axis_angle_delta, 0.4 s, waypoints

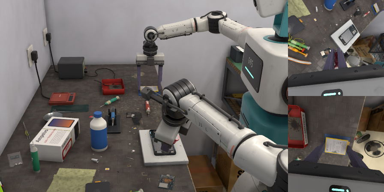R 463 -527 30, 1 0 -100, -99 -11 -1, 86. L 395 144 127, 7 -54 -84, -39 -79 47, 11. Base. Camera 432 973 646, 3 -91 -41, -100 -4 1

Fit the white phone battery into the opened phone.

right position: -0.2 1.9 2.4; rotation: 0.01 -0.02 1.00 3.5; gripper: 8.2
left position: 0.0 0.0 0.0; gripper: 0.0
base: 0.0 0.0 0.0
